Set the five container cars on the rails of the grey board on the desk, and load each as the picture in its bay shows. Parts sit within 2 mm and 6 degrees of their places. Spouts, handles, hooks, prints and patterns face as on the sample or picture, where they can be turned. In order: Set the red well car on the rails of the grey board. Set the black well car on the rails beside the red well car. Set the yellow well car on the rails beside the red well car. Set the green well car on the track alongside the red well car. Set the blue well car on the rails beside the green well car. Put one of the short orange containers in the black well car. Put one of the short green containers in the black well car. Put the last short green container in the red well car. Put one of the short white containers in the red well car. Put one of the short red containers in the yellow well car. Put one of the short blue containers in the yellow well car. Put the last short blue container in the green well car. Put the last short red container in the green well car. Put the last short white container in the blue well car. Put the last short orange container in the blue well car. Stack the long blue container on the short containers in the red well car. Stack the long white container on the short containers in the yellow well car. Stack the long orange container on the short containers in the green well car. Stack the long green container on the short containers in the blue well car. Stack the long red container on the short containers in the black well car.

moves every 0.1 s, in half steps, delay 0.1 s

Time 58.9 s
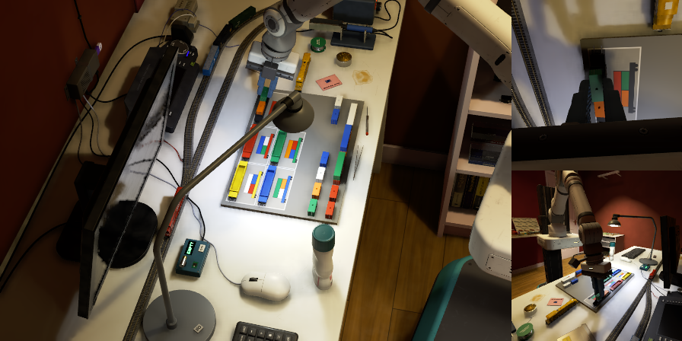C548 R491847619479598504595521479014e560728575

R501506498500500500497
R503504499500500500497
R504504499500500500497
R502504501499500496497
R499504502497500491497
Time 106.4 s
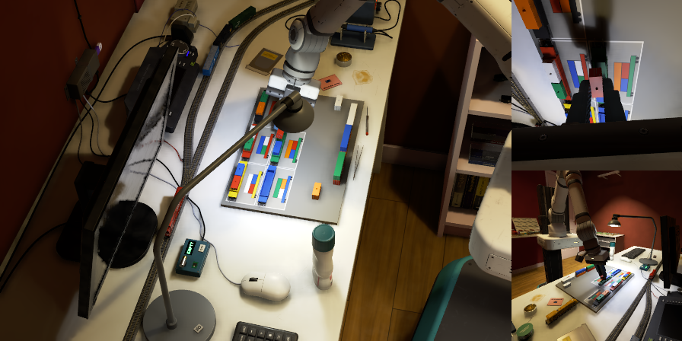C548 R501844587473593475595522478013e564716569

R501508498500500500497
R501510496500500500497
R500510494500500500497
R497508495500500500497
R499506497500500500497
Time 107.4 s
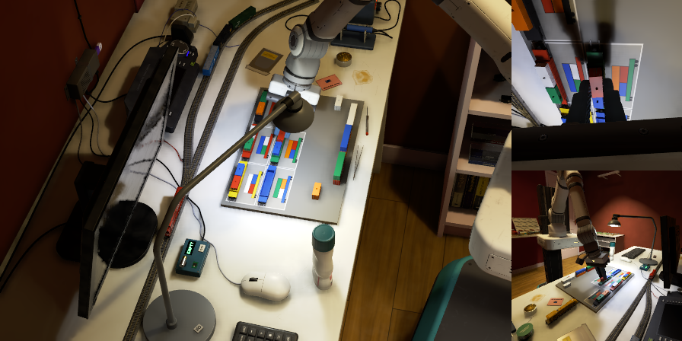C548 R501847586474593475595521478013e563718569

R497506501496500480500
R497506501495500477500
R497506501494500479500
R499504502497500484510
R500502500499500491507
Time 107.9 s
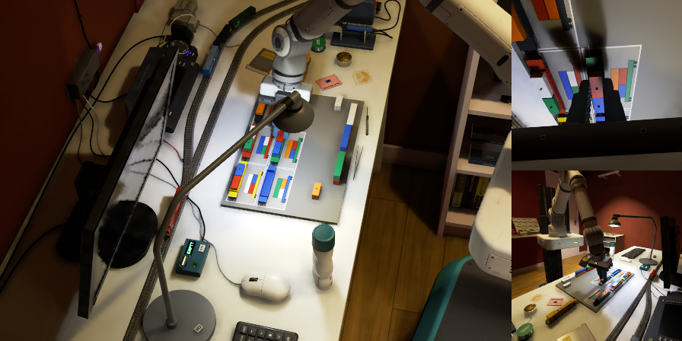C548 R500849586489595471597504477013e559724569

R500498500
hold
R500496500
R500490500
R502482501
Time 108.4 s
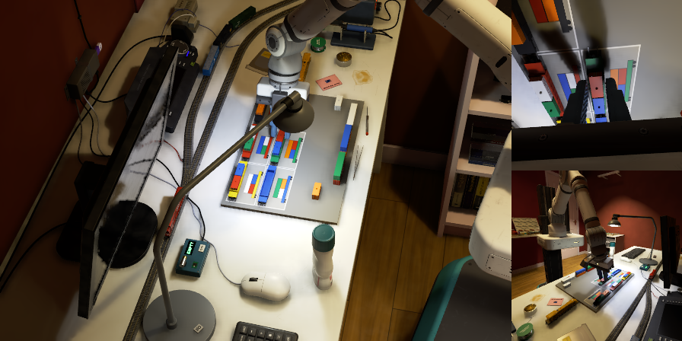C548 R500849586493595470597500477020e558725569

R504474501
R512474508
R525478521
R541486535497500501500
R556494546
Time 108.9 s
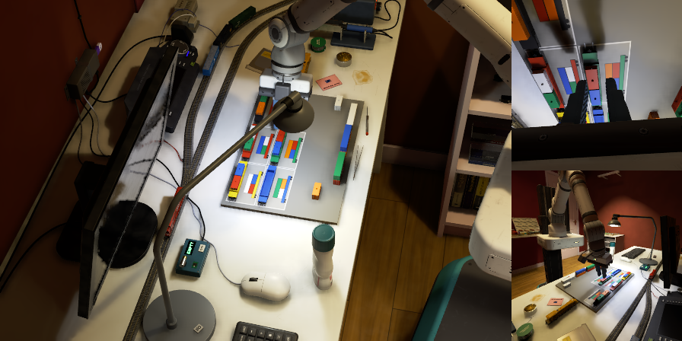C548 R504843589492595470597501477020e563720571

R568498555496500501500
R573498560
R573502560497500501500
R573506560497500501500
R570512555496500501500
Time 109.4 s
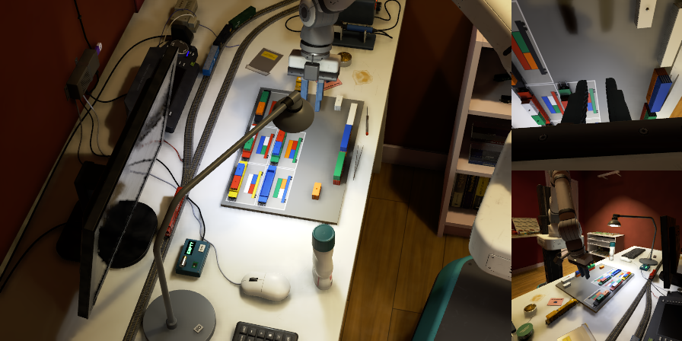C548 R520843602491594468597501477020e570718579

R563516551
R550516540
R533512528500500500500
R518508515
R506504506
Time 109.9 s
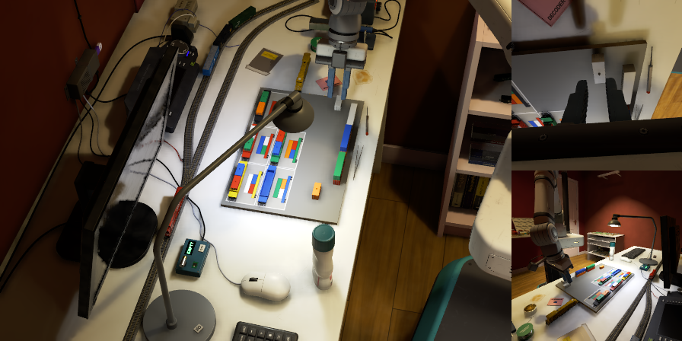C548 R535846614491593465597501477020e578720588

hold
hold
hold
hold
R500510500
R500518500
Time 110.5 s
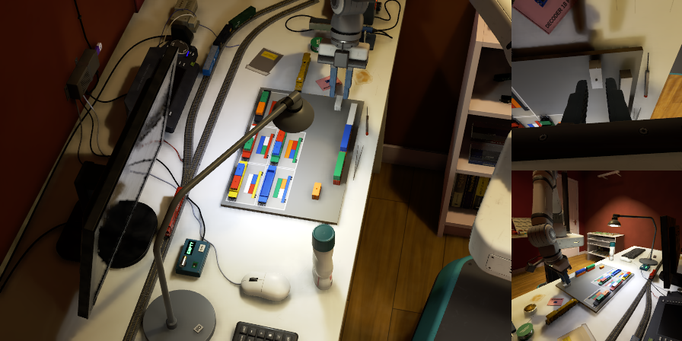C548 R535847615491593466597501477020e578721588

R500518500
R500510500
hold
hold
R501500498500500500497
R501500498500500500497
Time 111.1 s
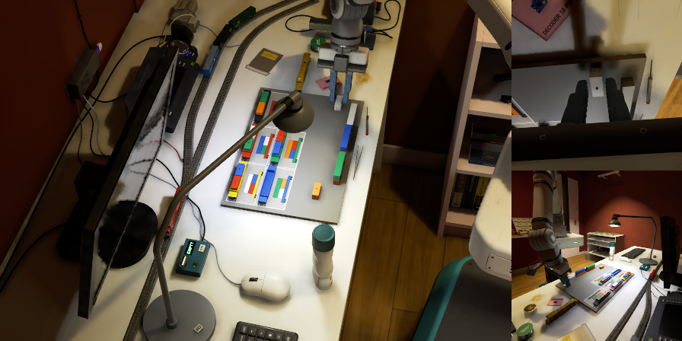C548 R535850615491593466597501477020e577723589

hold
R500500500500500500497
hold
R500500500500500500497
hold
R500500500500500500497
R500498500500500500497
R499494497500500500497
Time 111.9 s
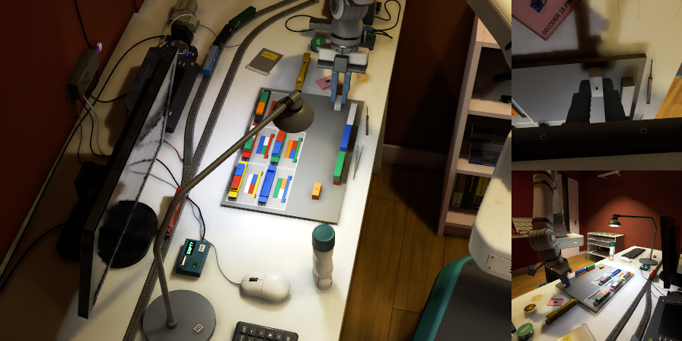C548 R535850615491593466597501477014e577723589

R496490492500500500497
R486484478499500502497
R475478462501500504497
R461474440503500505497
R450474422502500507497
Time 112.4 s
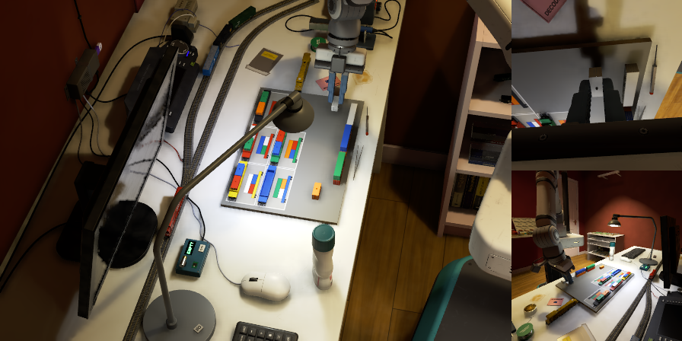C548 R532847610490593466597502477013e576720586

R445480414501500509497
R443486411501500509497
R441492411501500509497
R440496410501500509497
R441500411501500509497
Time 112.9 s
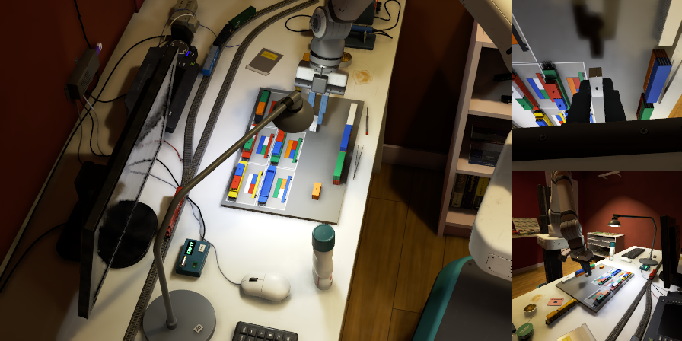C548 R518843589483593468597509477013e570713573

R442500409499500508497
R442498409501500509497
R441500411501500509497
R443502413501500509497
R447504419502500507497
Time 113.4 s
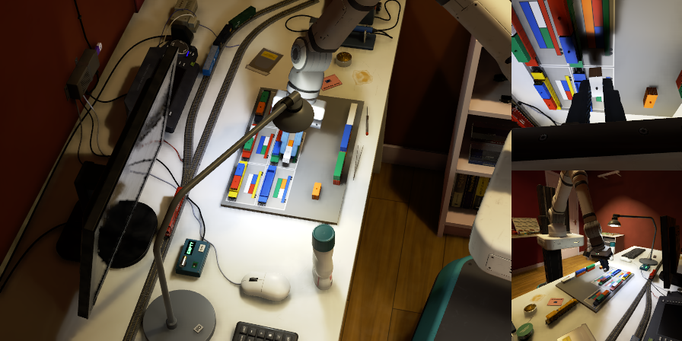C548 R501843563476592469596517478013e561712556

R457508433502498507497
R467510449
R480510470499500504500
R492506487
R499502497
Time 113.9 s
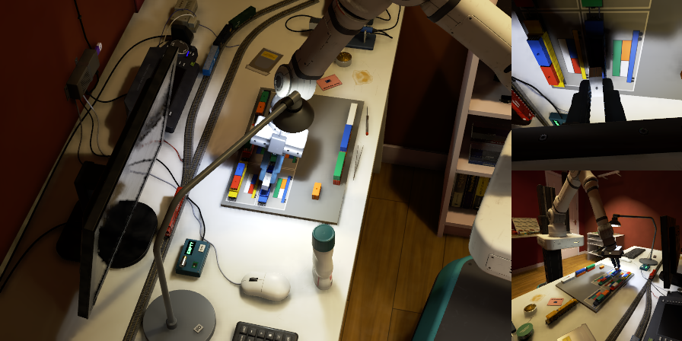C548 R492845549472591470595522478013e556714549

hold
R500500500
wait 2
R500504500
R500510500
R503510499
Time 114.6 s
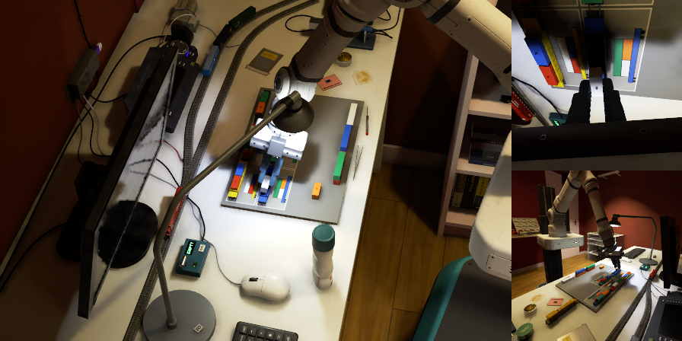C548 R492846549472591469595522478013e556714549

R503506499
R503504499499500496500
R498504499499500489500
R496506499496500482500
R496506499495500477500
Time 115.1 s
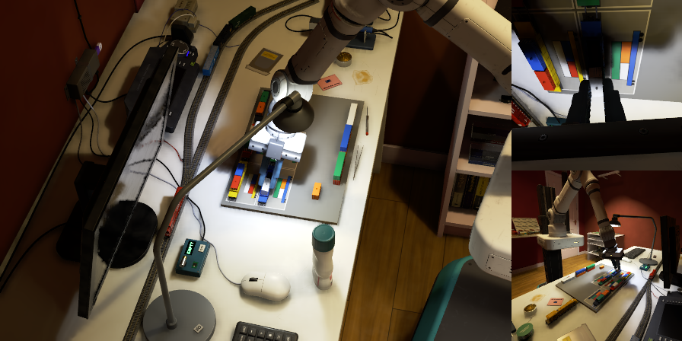C548 R492848548479592468596515478013e554717549

R497506501495500477500
R499506502496500480510
R500502500497500489507
R500500500
hold
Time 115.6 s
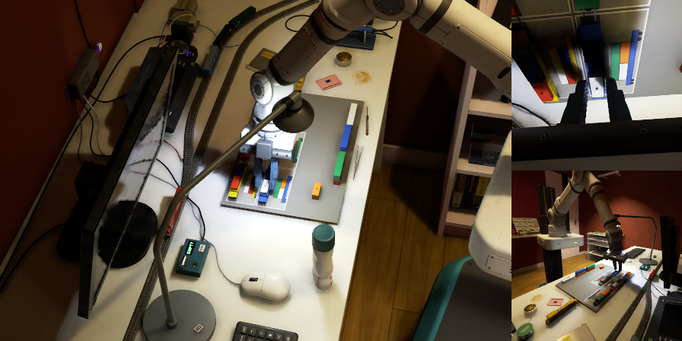C548 R491849548491593465597501478020e551721550

hold
R500492500
R503482499
R504472499
R509466499501500498500
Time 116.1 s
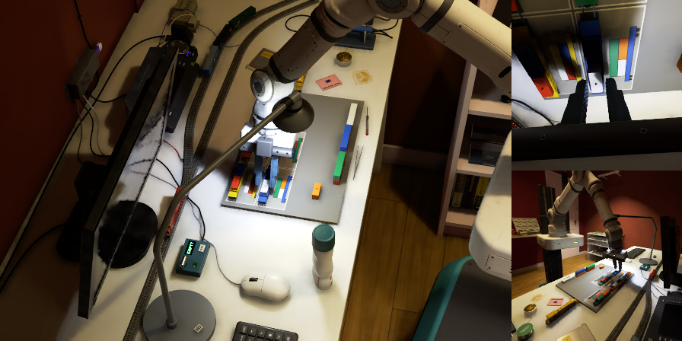C548 R492847548491593465597501478020e552720550

R523468499503500499500
R546478496504500499500
R571494496507500498500
R588508496509500497500
R590520495509500497500
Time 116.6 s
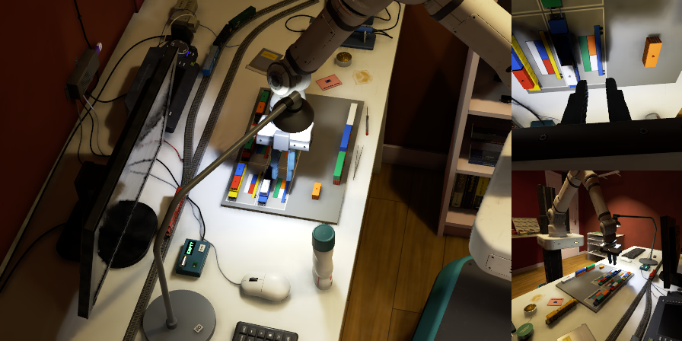C548 R505842548492595470597501478020e559709548

R582524494509500499500
R558522496507500498500
R537518498
R515510499503500499500
hold
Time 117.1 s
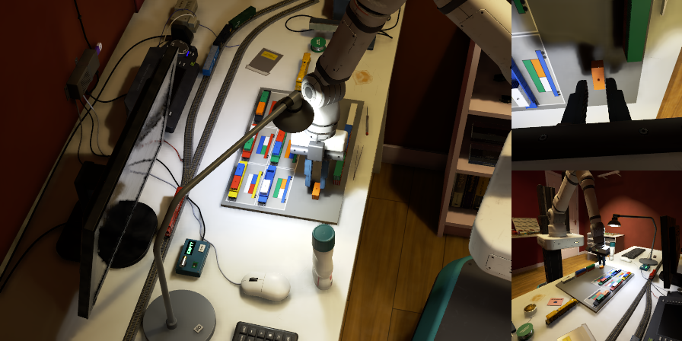C548 R519847547493597475597501477020e561707547

R500498500
hold
hold
R500500500
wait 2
R500508500
R500516500
R500516500
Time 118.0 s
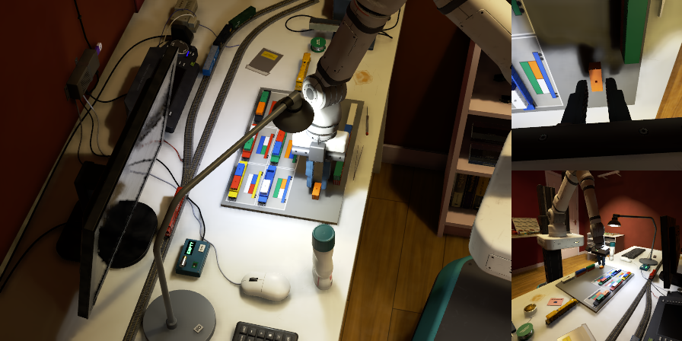C548 R519848547493597475597501478020e560708548

R500512500
hold
hold
hold
R500500500500500500497
R500500500500500500497
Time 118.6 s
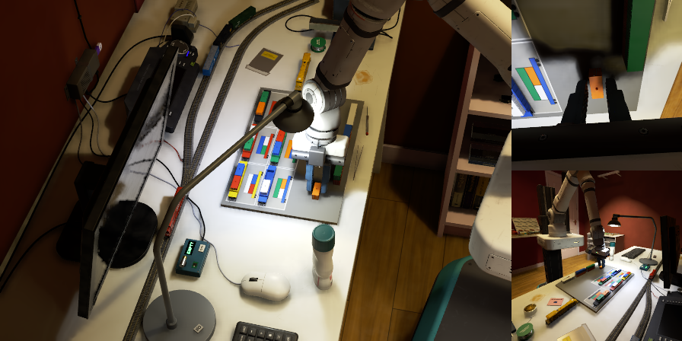C548 R519850547493597475597501477020e560709548

hold
R500498500500500500497
hold
R500500500500500500497
hold
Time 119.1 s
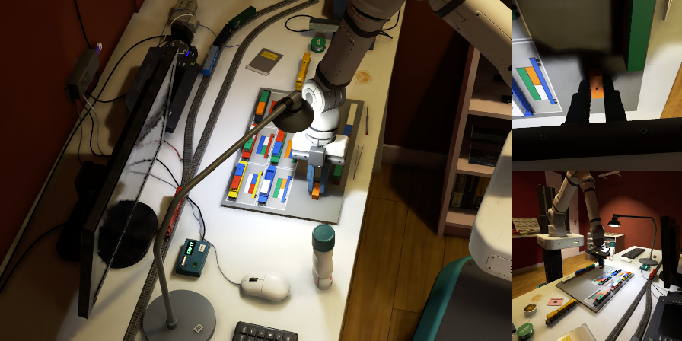C548 R519850547493597475597501477014e560709548

R500500500500500500497
R495494503499500502497
R485484506501500504497
R468470514502500507497
R448458523503500511497
R430458531503500516497
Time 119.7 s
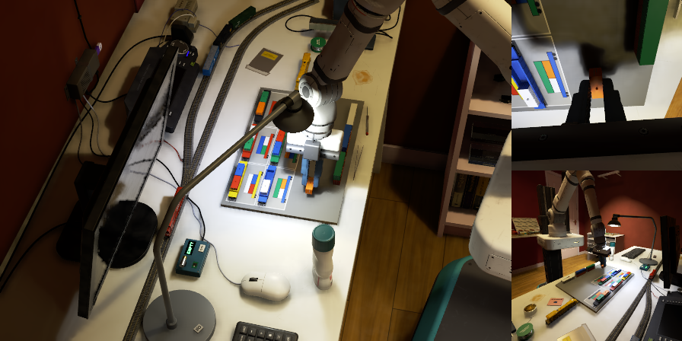C548 R514846549490597476597505478014e561708548

R418470536504500520497
R421488535506500521497
R435506529505500516497
R458516519503500509497
R478516509501500504497
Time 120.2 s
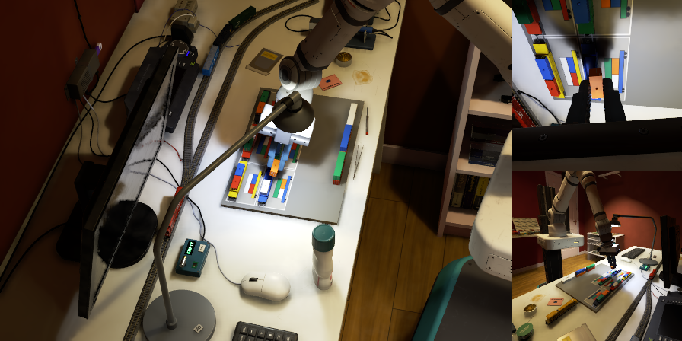C548 R495843557475595480595520478014e559710550

R491510503501500503497
R497502501499500502497
R500500500499500502497
R502500501500500500497
R501500498500500500497
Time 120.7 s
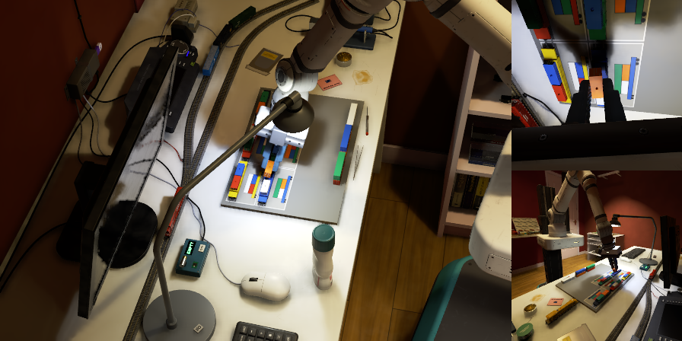C548 R494844558474594480595522478014e558712551

R500498500500500500497
R500500500500500500497
R500500500500500500497
R500500500500500500497
R500502500500500500497
R501508498500500500497
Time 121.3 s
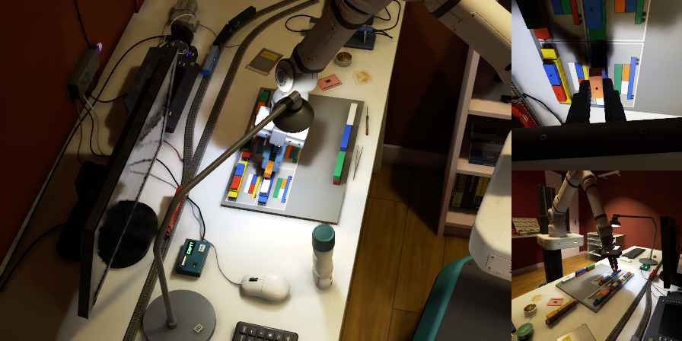C548 R494844558474594480595522478014e558712551

R501512496500500500497
R500510494
R499508496
R499506497
R501506498500500500497
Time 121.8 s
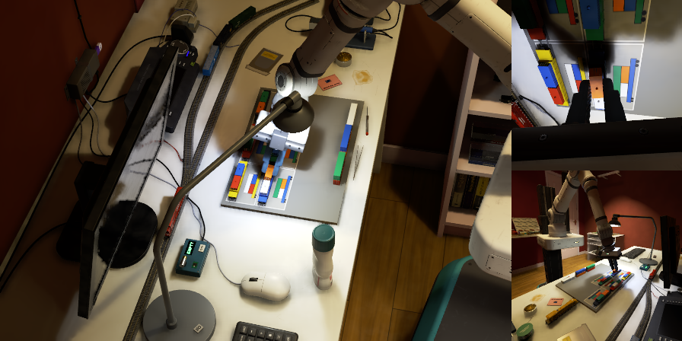C548 R494847557474594480595522478014e557713551

R503504499500500500497
R503502499499500497497
R500502500498500493497
R497506501498500487497
R497508503496500480497
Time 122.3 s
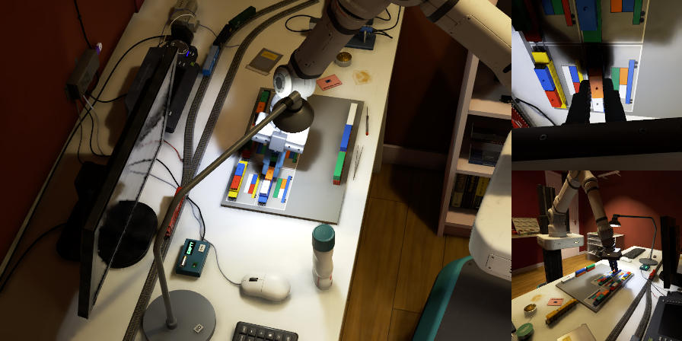C548 R494848557479595479596517478014e556715551

R499506504495500477500
R499504504495500477500
R499504502497500484510
R500502500499500491507
hold
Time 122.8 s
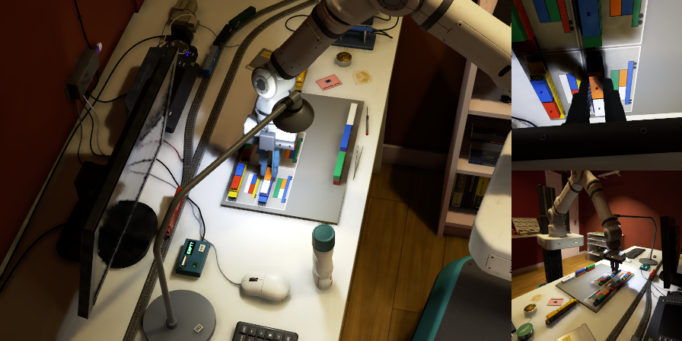C548 R493849558494597475598500478014e552720551

hold
hold
hold
R500496500
R500490500
R502480501
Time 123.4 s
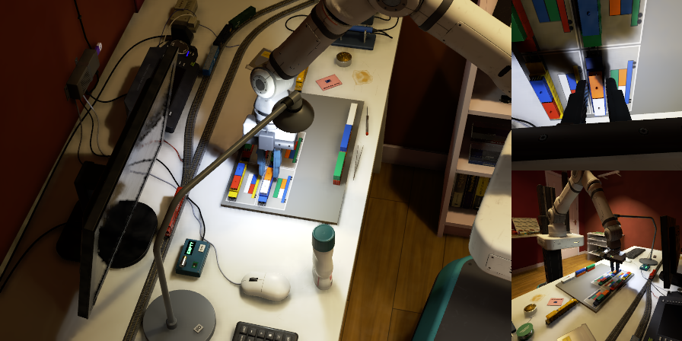C548 R493849557494597475598500478021e552720551

R504472501
R515470507502500501500
R530476517504500499500
R551484530509500499500
R571494541511500497500
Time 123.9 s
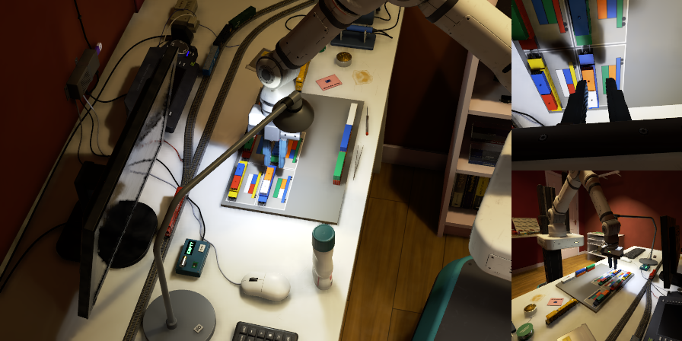C548 R498843560494597477598501478021e556715551

R585498548514500496500
R592500552516500495500
R594500553516500495500
R594502553516500497500
R587504550514500496500
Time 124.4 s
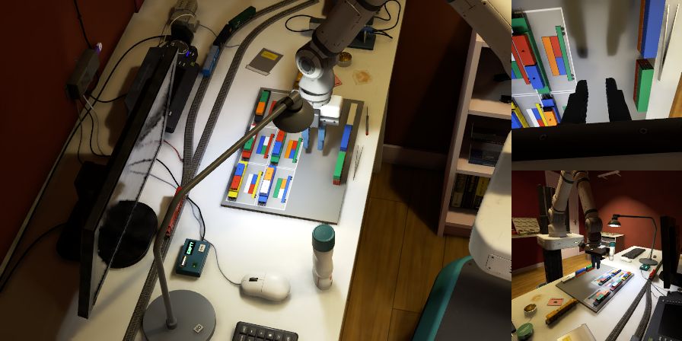C548 R520842573497599490598501478021e565706555

R578506545514500496500
R560506535512500496500
R543506523508500496500
R523504514
hold
